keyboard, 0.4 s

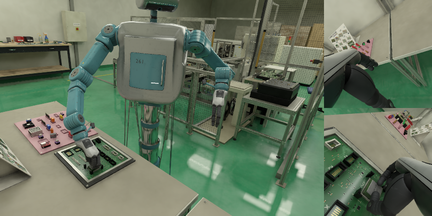R -276 608 737, 0 100 0, 74 0 -67, 8, tips 17 30 106, 18 63 108, 6 43 74. L 274 392 863, 0 100 0, 20 0 98, 96, tips 15 12 123, 21 -106 124, 4 -106 125. Base. Camera 622, 2 38 93, 100 -6 0

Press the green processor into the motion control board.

R> f3 x3 thumb 1 3 1 index -1 0 0 middle 1 0 0
